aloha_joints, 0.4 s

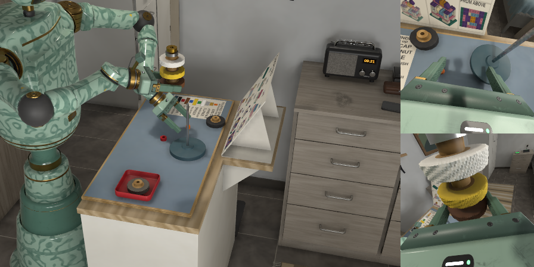R joints 99 42 -97 119 31 -51 -86, 554 -42 400, 81 54 -25, 56 -83 2, 77. L joints 78 47 -120 112 20 -67 -56, 499 221 78, 76 -5 -65, -7 -100 -1, 94. Torso joints 433. Base. Camera 1062 -1537 1245, -22 80 -55, 96 28 1
[1.363, 0.828, -2.092, 1.957, 0.349, -1.171, -0.977, 0.86, 1.727, 0.725, -1.691, 2.074, 0.549, -0.887, -1.502, 0.70, 0.433, 0.000, 0.000, 0.000]

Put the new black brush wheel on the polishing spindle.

[1.383, 0.899, -2.069, 1.769, 0.388, -1.027, -1.004, 0.90, 1.727, 0.725, -1.690, 2.075, 0.548, -0.888, -1.501, 0.61, 0.433, 0.000, 0.000, 0.000]
